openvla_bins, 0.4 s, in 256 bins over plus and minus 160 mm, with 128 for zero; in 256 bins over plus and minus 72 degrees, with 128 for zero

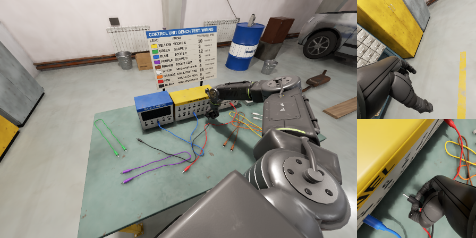R 177 -12 803, -57 65 50, 78 22 59, 0, tips 14 30 90, 16 47 91, 5 38 53, -8 36 47, -18 35 43. L -589 357 234, 2 66 75, 91 30 -29, 49, tips 13 3 105, 13 -81 105, 5 -37 62, -8 -33 56, -18 -33 50. Base. Head -35 46. Camera 604, 0 -69 -72

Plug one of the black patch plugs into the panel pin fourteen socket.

123 118 137 128 129 129 1 128 128 128 128 128 128 128 128 128 128 128 128 128 128 128 128 128 128 128 128 128 155 128 128 128 128 128 128 128 128 128 128 128 128 128 128 128 128 128 128 128 128
